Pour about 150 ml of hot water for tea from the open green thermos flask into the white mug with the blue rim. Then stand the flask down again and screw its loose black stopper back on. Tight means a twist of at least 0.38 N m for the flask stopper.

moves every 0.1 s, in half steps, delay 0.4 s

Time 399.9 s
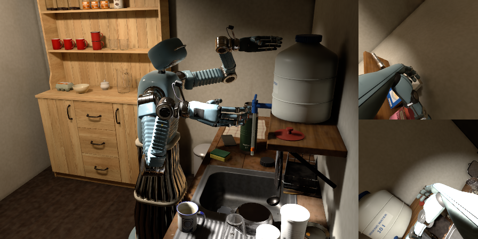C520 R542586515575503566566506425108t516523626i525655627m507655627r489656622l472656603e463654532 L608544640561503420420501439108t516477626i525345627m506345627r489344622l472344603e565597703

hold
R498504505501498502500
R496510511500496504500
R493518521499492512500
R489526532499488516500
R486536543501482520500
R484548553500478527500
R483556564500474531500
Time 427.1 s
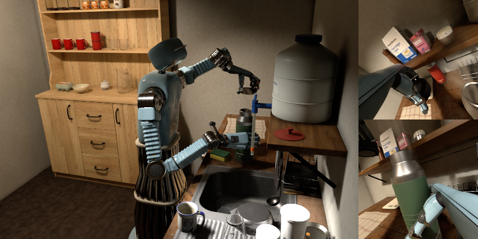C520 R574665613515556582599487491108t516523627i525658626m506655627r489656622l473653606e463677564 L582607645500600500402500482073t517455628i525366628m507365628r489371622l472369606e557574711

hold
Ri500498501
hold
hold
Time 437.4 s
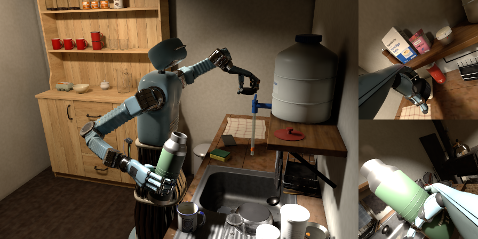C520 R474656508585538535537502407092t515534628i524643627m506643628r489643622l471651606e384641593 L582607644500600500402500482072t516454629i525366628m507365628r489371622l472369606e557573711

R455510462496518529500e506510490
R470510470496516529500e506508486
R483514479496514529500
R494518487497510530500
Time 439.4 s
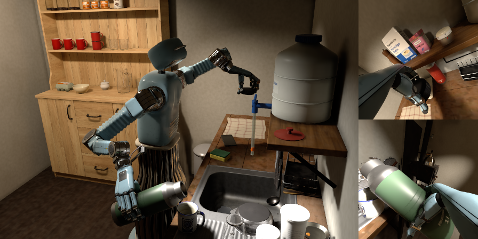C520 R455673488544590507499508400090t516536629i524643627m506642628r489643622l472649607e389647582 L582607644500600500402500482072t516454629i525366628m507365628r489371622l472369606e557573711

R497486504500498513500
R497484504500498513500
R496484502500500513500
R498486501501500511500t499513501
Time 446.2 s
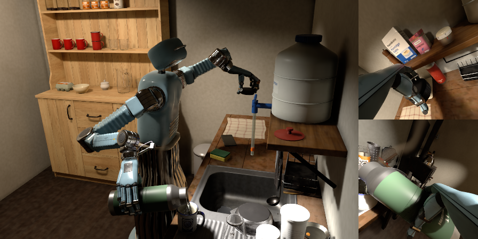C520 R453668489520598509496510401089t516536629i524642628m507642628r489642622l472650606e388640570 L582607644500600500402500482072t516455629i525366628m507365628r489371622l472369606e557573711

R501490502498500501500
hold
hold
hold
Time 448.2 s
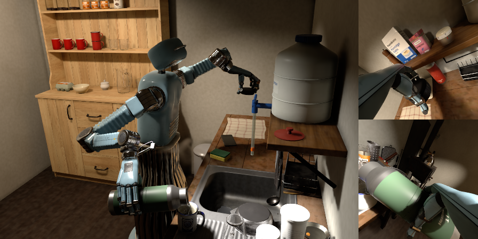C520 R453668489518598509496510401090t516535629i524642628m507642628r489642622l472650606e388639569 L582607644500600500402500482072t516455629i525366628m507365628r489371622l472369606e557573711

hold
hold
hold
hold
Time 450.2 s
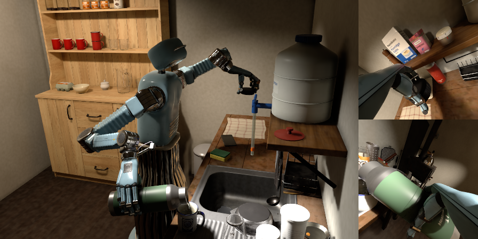C520 R453668489521597509496510401090t516535629i524641628m507642628r489642622l472650607e388640570 L582607644500600500402500482072t516455629i525366628m507365628r489371622l472369606e557573711

hold
hold
hold
hold
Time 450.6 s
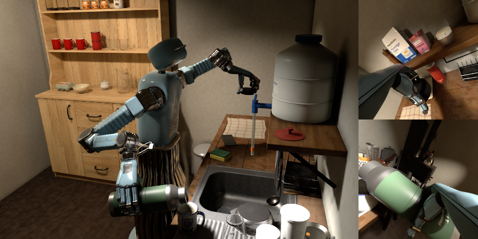C520 R453669489522597508496509401090t516535629i524641628m507642628r489642623l472650607e388641571 L582607644500600500402500482072t516455629i525366628m507365628r489371622l472369606e557573711

hold
hold
hold
hold
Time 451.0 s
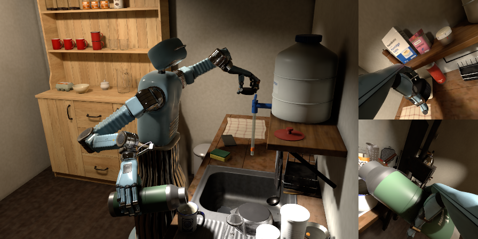C520 R453669489522597508496509401090t516535629i524641628m507642628r489642623l472650607e388641571 L582607644500600500402500482072t516455629i525366628m507365628r489371622l472369606e557573711

hold
hold
hold
Rr500496501l501499500
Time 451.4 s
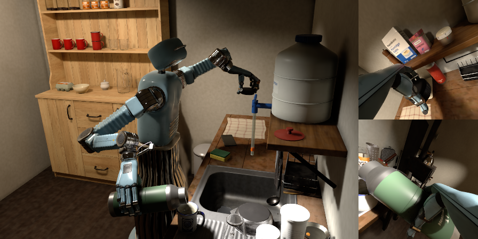C520 R453669489522597508496509401090t516535629i524641628m507642628r489642623l472650607e388641571 L582607644500600500402500482072t516455629i525366628m507365628r489371622l472369606e557573711

hold
hold
hold
hold
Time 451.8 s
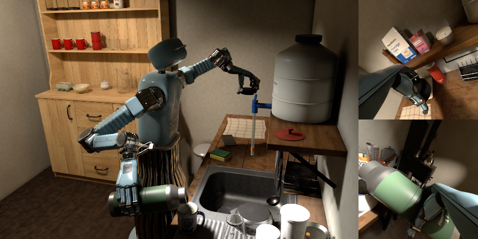C520 R453669489522597508496509401090t516535629i524641628m507642628r489642623l472650607e388641571 L582607644500600500402500482072t516455629i525366628m507365628r489371622l472369606e557573711

hold
hold
hold
hold
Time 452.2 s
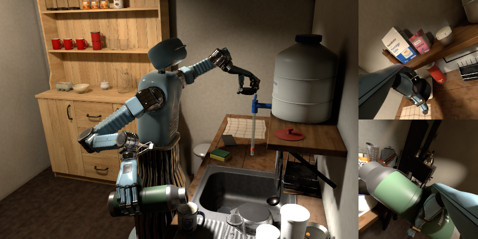C520 R453669489522597508496509401090t516535629i524641628m507642628r489642623l473650606e388641571 L582607644500600500402500482072t516455629i525366628m507365628r489371622l472369606e557573711

hold
R499490503501500502500
R501486502500500504500
hold
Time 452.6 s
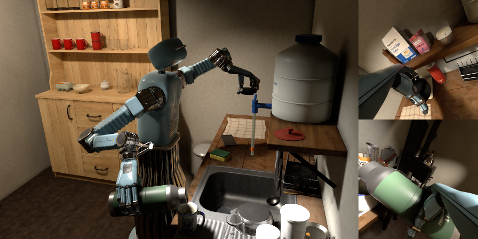C520 R453669489522597508496509401090t516535629i524641628m507642628r489642623l473650606e388641571 L582607644500600500402500482072t516455629i525366628m507365628r489371622l472369606e557573711

R501490502499500503500
hold
hold
hold
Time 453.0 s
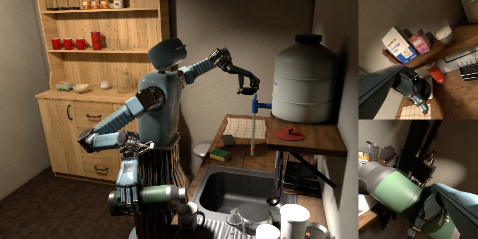C520 R453668489520598508496510401090t516535629i524641628m507642628r489642623l473650606e388640570 L582607644500600500402500482072t516455629i525366628m507365628r489371622l472369606e557573711

R498490501
hold
R498494501
R499502503498500492500
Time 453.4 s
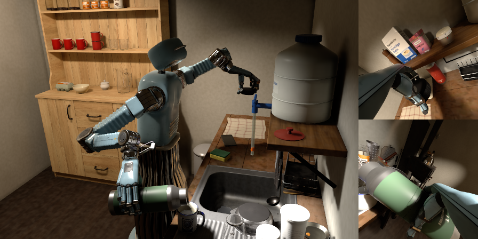C520 R453668489519598509495510401090t516535629i524641628m507642628r489642623l473650606e388640569 L582607644500600500402500482072t516455629i525366628m507365628r489371622l472369606e557573711

R499510503498500483500
R499514503497500477500
R501514502496500473500
R503514501496500473500
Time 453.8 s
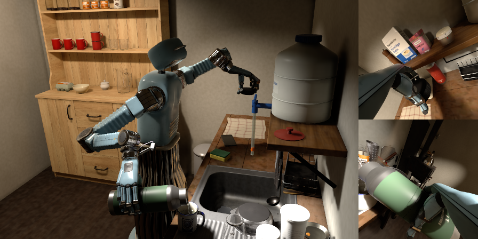C520 R453669489520598508496509401090t516535629i524641628m507642628r489642623l473650606e388640570 L582607644500600500402500482072t516455629i525366628m507365628r489371622l472369606e557573711

R504514500497500475500
R504512500497502475500
R505512502497502477500
R505510502497500481500
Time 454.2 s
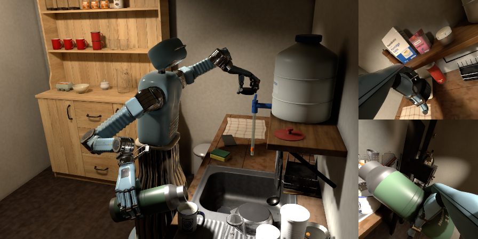C520 R454673489538592507498508400090t515535629i524642628m507642628r489642623l473649606e389647580 L582607644500600500402500482072t516455629i525366628m507365628r489371622l472369606e557573711

R503506501499500485500
R501498502498500492500
R499494503498500496500
hold
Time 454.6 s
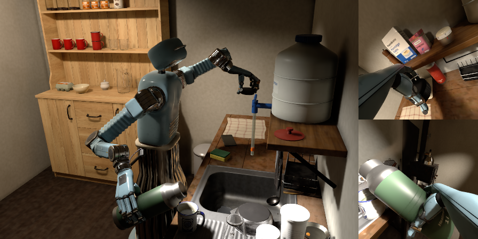C520 R456677488552585505498507400090t515535629i524642628m507642628r489642623l473649606e391651586 L582607644500600500402500482072t516455629i525366628m507365628r489371622l472369606e557573711

hold
hold
hold
Rr500497500
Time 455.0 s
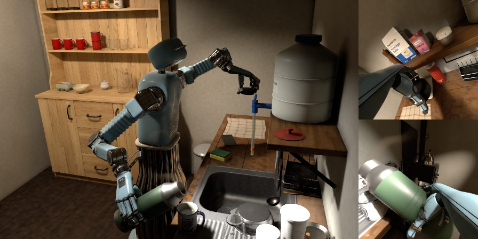C520 R456678488557582505499507400090t515535629i524642628m507642628r489642623l473649606e392652588 L582607644500600500402500482072t516455629i525366628m507365628r489371622l472369606e557573711

hold
hold
hold
hold
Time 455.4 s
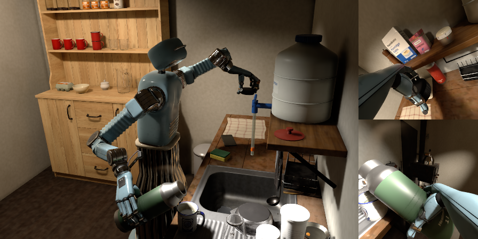C520 R456678488557582505499507400090t515535629i524642628m507642628r489642623l473649606e392652588 L582607644500600500402500482072t516455629i525366628m507365628r489371622l472369606e557573711

hold
R498494501
hold
hold
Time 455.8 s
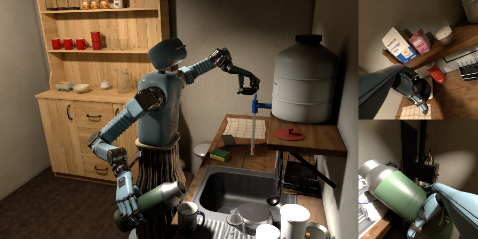C520 R457678488557582505499507400090t515535629i524642628m507642628r489643623l473649606e392652588 L582607644500600500402500482072t516455629i525366628m507365628r489371622l472369606e557573711

hold
hold
hold
Rt502513501
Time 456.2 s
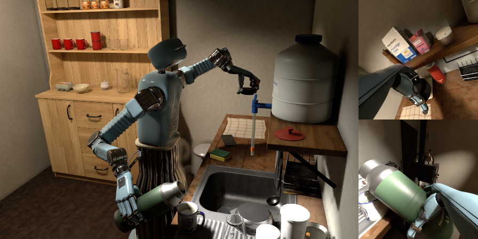C520 R456678488557582505499507400090t515535629i524642628m507642628r489643623l473649606e392652588 L582607644500600500402500482072t516455629i525366628m507365628r489371622l472369606e557573711

hold
hold
hold
hold
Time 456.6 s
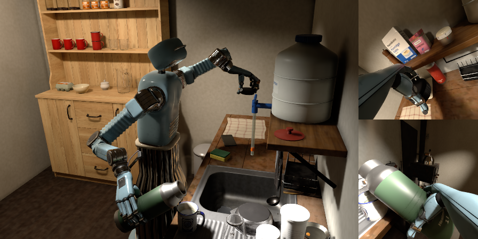C520 R456678488557582505499507400090t515535629i524642628m507642628r489643623l473649606e392652588 L582607644500600500402500482072t516455629i525366628m507365628r489371622l472369606e557573711

hold
hold
hold
R496484502499498498500
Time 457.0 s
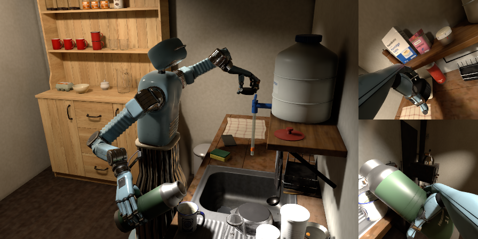C520 R456678488557582505499507400092t516534628i524642628m507642628r489643623l473649606e392652588 L582607644500600500402500482072t516455629i525366628m507365628r489371622l472369606e557573711

R493474504498496492500
R489462505498492483500
R488452508500490478500
R490444512500488473500
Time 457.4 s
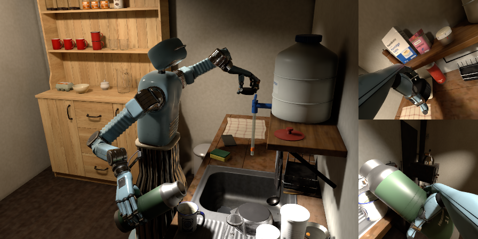C520 R457678488557582505499507400092t516534628i524642628m507642628r489643623l473649606e392652588 L582607644500600500402500482072t516455629i525366628m507365628r489371622l472369606e557573711

R495444518499486471500e486480516
R507448523498486470500e505510520
R522454531501484470500e512520516
R538464541504480471500e512518512
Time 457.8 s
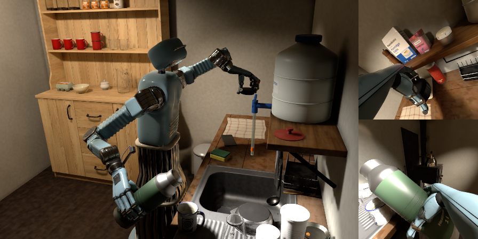C520 R455670490567573509507507400092t516534628i524642628m506642628r489643623l473649606e388646590 L581607644500600500402500482072t516455629i525366628m507365628r489371622l472369606e557573711

R552476550505478473500
R566482557505478475500
R573488562506476477500e515520508
R576492563505476478500e516520505
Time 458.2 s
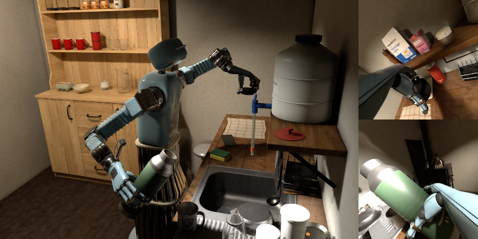C520 R460659497581554520522504402092t515534628i524642628m506642628r489643623l473649606e388647594 L582607644500600500402500482072t516455629i525366628m507365628r489371622l472369606e557573710

R576494563505478479500e523526506
R579494564506478481500
R579494564507478483500
R572496560506480486500e507508492
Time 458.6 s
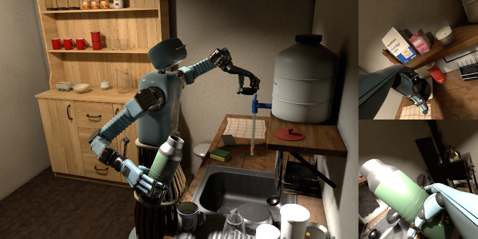C520 R474656508585540534537503407092t515534628i524642628m506642628r489643623l473649606e392651596 L582607644500600500402500482072t516455629i525366628m507365628r489371622l472369606e557573711

R562498554505482487500e492492484
R545498540503486492500e492494484
R529496526502490495500e495494485
R512496512e493492490
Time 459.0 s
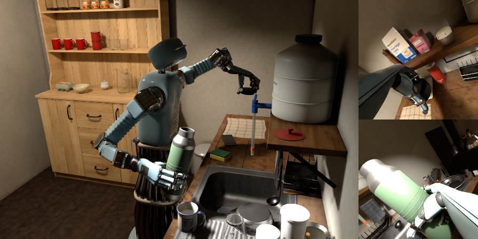C520 R493655524582524551553500415092t515534628i524642628m506642628r489643623l473649606e398658597 L582607644500600500402500482072t516455629i525366628m507365628r489371622l472369606e557573711

R502496504e495494494
hold
hold
R507498510500498500500
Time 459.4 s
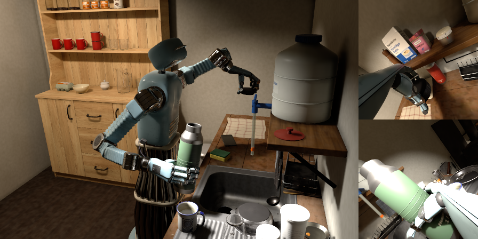C520 R500655531579519558559499419092t515534628i524642628m506642628r489643623l473649606e397657594 L582607644500600500402500482072t516455629i525366628m507365628r489371622l472369606e557573711

R516498519501494497500
R529498532503488496500
R541498547503484496500
R554500565505478493500
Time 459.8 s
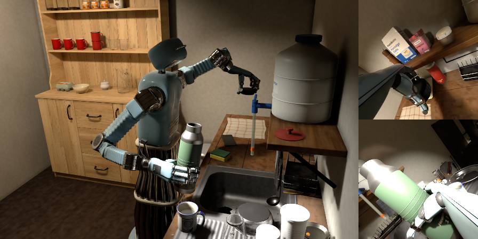C520 R500655531579519558559499419092t515534628i524642628m506642628r489643622l473649606e396657594 L582607644500600500402500482072t516455629i525366628m507365628r489371622l472369606e557574710

R566500574506474490500
R573500580506472490500
R575502583506470490500t503515502r500497500
R576502585506470490500
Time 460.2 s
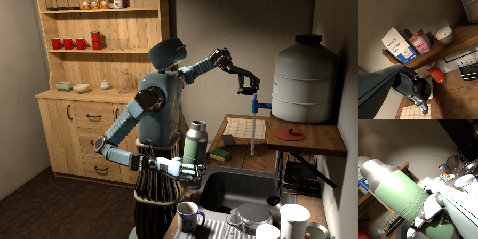C520 R508656539574515566567500425092t515534628i524642628m506642628r489643622l473649606e398659593 L582607644500600500402500482072t516455629i525366628m507365628r489371622l472369606e557573711

R577502583507472492500
R576504581504472496500
R576504581503472496500
R575504579501474497500
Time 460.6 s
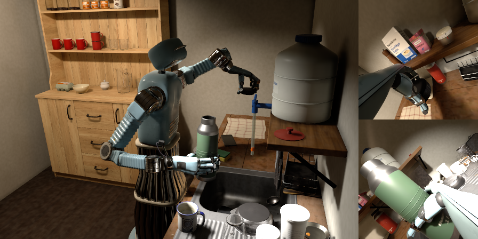C520 R525657560556504583583497444092t516534628i524643628m506642628r488643622l473649606e409668588 L582607644500600500402500482072t516455629i525366628m507365628r489371622l472369606e557573711

R575504579500476500500
R576506576498476501500
R576506576498476501500
R576506576498476501500
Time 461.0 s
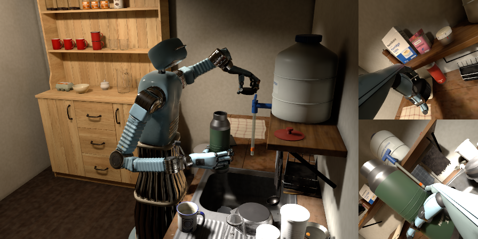C520 R541658578538499593592495462092t516534629i524643628m506642628r488643622l473649606e422674582 L582607644500600500402500482072t516455629i525366628m507365628r489371622l472369606e557573710

R574506577498476501500
R571506572498476501500 L496498493
R567508567497480499500e587506499 L494498483e502486481
R556510555497484499500e572504506 L489498470501500497500e504474467
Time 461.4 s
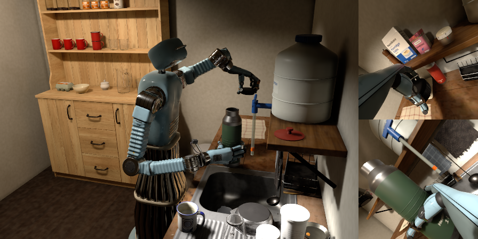C520 R557661595520498598598496480092t516534629i524643628m506642628r488643622l473649606e440679576 L582607644500600500402500482072t516455629i525366628m507365628r489371622l472369606e557573710

R543512546498488501500e555498493 L485496456502498495500t502489500i498514501m500508500e505468451
R529514530498492501500e535494480 L481498444502498495500e506466435
R518518518498496501500e522496489 L481500436500498496500e503462429
R509518509t501514501e510498502 L482502437500500496500e495458431
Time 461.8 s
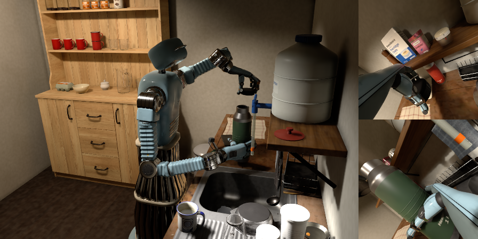C520 R569663608505499600600496495092t516534629i524643628m506642628r488643622l473649606e454680574 L581607641500600500402500482072t516455629i525366628m507365627r489371622l472369606e558572709

R504518507e504500507 L482506442500500496500e488458435
R502514504 L485510447e487464442
R501512502 L489514450499498498500e488472444
R501506502 L492512457e487476451
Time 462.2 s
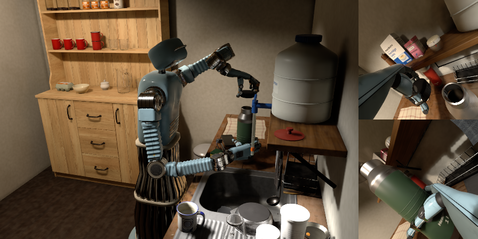C520 R575668614499499600600496501092t516534628i524643627m506643628r488643622l473649606e464680573 L578608627504600501402505480073t518455628i524366628m506365628r489371622l472369606e558563692

R500504500 L491510464e485478461
R500504500 L495508476500500500500e486482471
L497506486e490488480
L499502494e496494491
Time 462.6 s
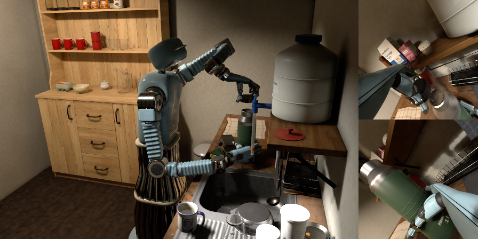C520 R576671615499499600600496501093t516533628i524643627m506643628r488644622l473649606e464680575 L575611616506600502402506479073t518455628i524366628m506365628r489371622l472369606e555556679

L499500498e499498498
Rt499516502
Lt499489500
hold
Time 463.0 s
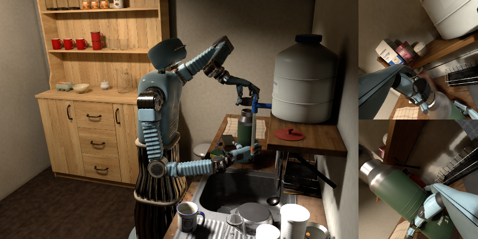C520 R576671615499500600600496501093t517533628i525643627m507643628r489644622l473649606e464680575 L575612613506600502402506479073t518455628i524366628m506365628r489371622l472369606e553553675

L502504499e497496499
L502510499e494492496
L504518498e490488494
L504526500499498498500e490488489
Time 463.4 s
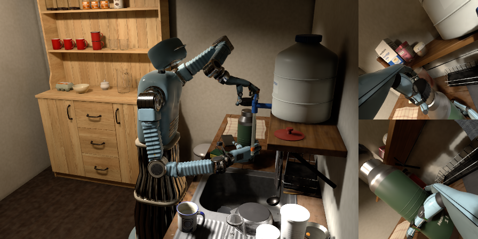C520 R576671615499500600600496501092t517534628i525643627m507643628r489644622l473649606e464680575 L575612612506600502402506479073t517456628i524366628m506365628r489371622l472369606e553553675

L504528498e492490488
L504524498e496496491
L503518501e499500494
L500514500
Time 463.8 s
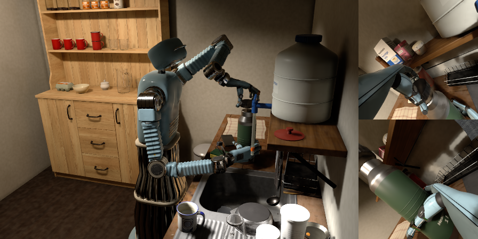C520 R576671615499500600600496501092t517534628i525643627m507643628r489644622l473649606e464680575 L575616612506600502402506479074t516456628i524366628m506365628r489371622l472369606e552552674

L500510500
L500508500
hold
hold
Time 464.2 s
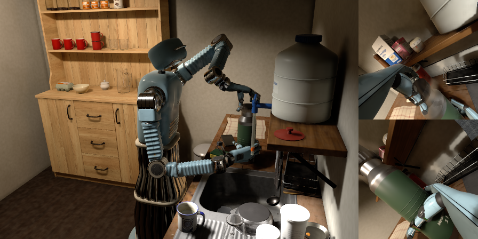C520 R576671615499500600600496501092t517534628i525643627m507643628r489644622l473649606e464680575 L576620612507600501403507478074t516456628i524366628m506365628r489371622l472369606e551551672

hold
L500508500
L500516500
L500516500
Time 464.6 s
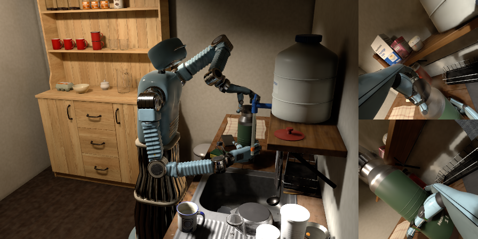C520 R576671615499500600600496501092t517534628i525643627m507643628r489644622l473649606e464680575 L576622612507600501403507478074t516456628i524366628m506365628r489371622l472369606e552551671

L501508502500508500500
Rt498515502r501496500 L502506504500542500500
L504506504500578500500
R501504502 L504506509499594503500e499520661
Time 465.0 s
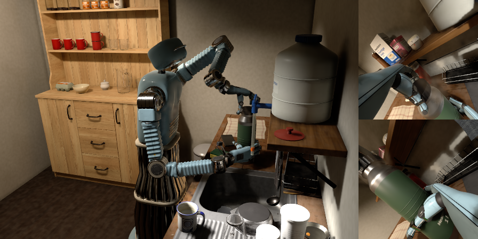C520 R576671615499500600600496501092t517534628i525643627m507643628r489644622l473649606e464680575 L576624612507600501403507478074t516456628i524366628m506365628r489371622l472369606e552553670

L504506509501598502500e485534673
L505508506500598500500e473546661
L507508505500594500500e464542630
L507508505498574501500e468524580
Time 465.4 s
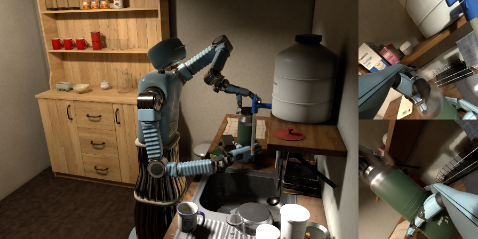C520 R576671615500500600600497500091t517536629i525643627m507643628r489644622l473649606e464680575 L576624613506600498403507525073t516456628i524366628m506365628r489371622l472369606e553554692

L505508502498550501500e478504537
L506508499500538500500e487494515
L506508499500536500500
L507508501500536500500
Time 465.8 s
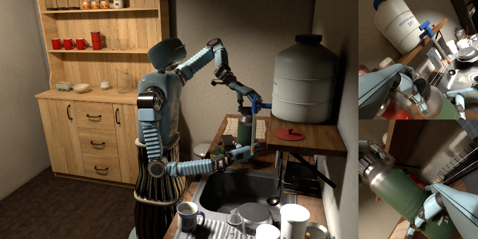C520 R576671615500500600600497500091t517536629i525643627m507643628r489644622l473649606e464680575 L576625614504600496435506576073t516456628i524366628m506365628r489371622l472369606e548560716

L510508502500536500500e512534512
L511508499500538500500e527568518
Rt497513501m500491500r500495501 L509508500498542501500e533582513
L506508499498544501500
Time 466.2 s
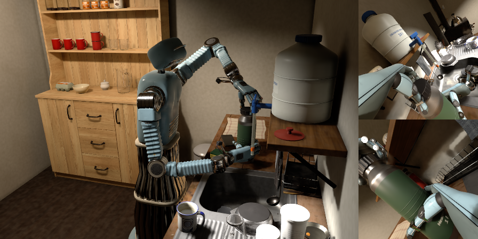C520 R575671615500499600600496500091t517536629i525643627m507643628r489644622l473649606e464680575 L577625614503600494464506593073t516456628i524366628m506365628r489371622l472369606e544560721

L508508498500548500500
L509508496500566500500
L509508496498580501500t500491501i499510501m500506500
L507506496498556501500t500497500i500503500m500502500
